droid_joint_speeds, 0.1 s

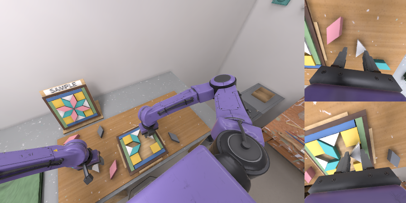R joints 83 57 70 127 -85 -86 -72, 364 -178 72, 1 0 -100, -16 -99 0, 33. L joints 117 25 35 123 -76 -48 85, 372 131 70, 0 -1 -100, 21 98 -1, 48. Torso joints 809. Base. Camera 114 -41 720, 54 -34 -77, -54 -84 0

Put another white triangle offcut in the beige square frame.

[-0.02, 0.02, -0.04, 0.05, -0.05, -0.02, -0.08, 0.75, -0.01, 0.09, -0.06, 0.00, -0.07, 0.02, 0.09, 0.49, 0.005, 0.000, 0.000, 0.00]
